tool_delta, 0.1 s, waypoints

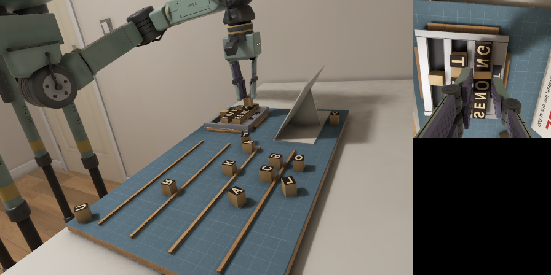R 79 197 736, 0 100 0, 88 0 -47, 21. Base. Camera 295, -6 39 92, 99 16 0

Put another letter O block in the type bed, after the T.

R532476501501500501492 B500500500
